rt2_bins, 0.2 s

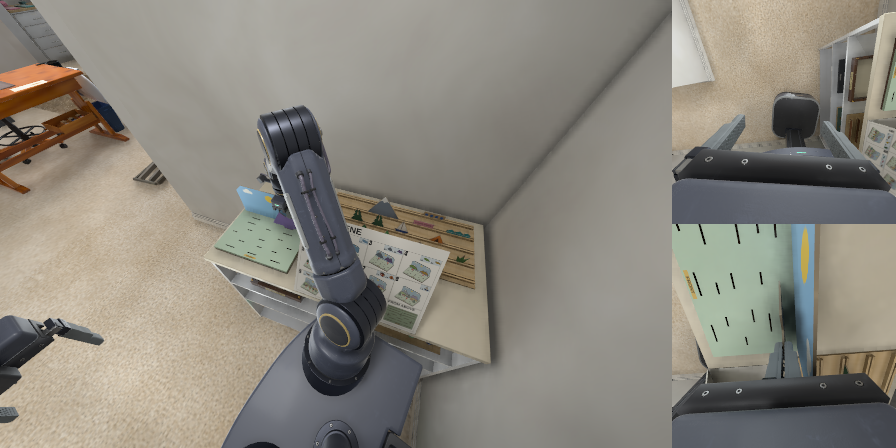R 454 -442 945, 0 0 -100, 21 -98 0, 2. L 420 150 1153, 0 0 -100, 0 -100 0, 110. Base. Head -58 52. Camera 13 -65 1589, 33 -52 -79, -85 -53 0

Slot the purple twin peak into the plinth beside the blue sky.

0 128 128 125 128 128 128 254 128 128 128 128 128 128 0 128 128 128 128 128
